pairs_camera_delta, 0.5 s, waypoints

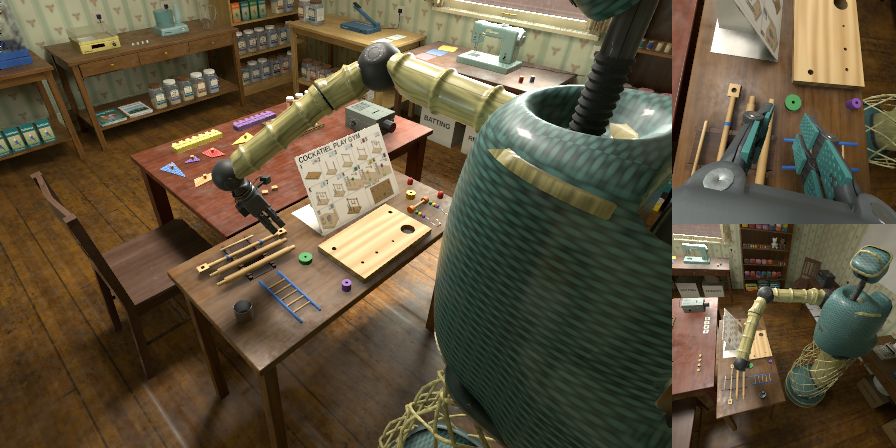R -195 -7 1287, 41 54 74, 52 53 -67, 37. Base. Camera 977, 0 -79 -62

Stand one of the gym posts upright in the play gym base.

position x=-48 y=+96 z=+62 rotation rx=+0.6 ry=-5.2 rz=-5.7 | base forward=+0 left=+0 turn_left=+0.0
